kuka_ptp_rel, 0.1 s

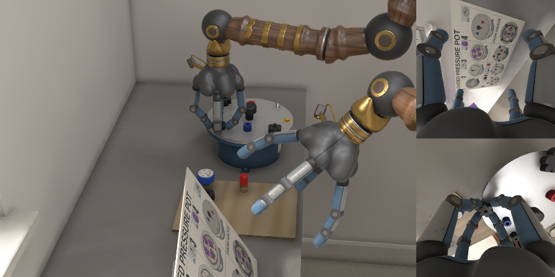R joints -19 16 48 82 -12 -92 163, 606 -409 133, 0 -1 -100, -98 18 -1, 30, tips 0 -25 178, 27 0 180, -1 25 179, -27 0 179. L joints 77 48 -131 126 -2 -70 119, 556 150 291, 64 -9 -76, -54 -76 -36, 195, tips 0 110 179, 110 0 179, 0 -110 179, -110 0 179. Torso joints 630. Base. Camera 810 1204 1078, -9 -85 -52, -99 12 -2

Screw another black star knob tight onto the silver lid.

R: PTP_REL {A1 0.66, A2 -0.17, A3 -0.90, A4 0.03, A5 0.31, A6 -0.10, A7 -4.77}
R: GRIP(32.7)
R: SET_index({index_x 2.1, index_y -0.1, index_z 0.0})
R: SET_middle({middle_x 0.0, middle_y 2.0, middle_z 0.0})
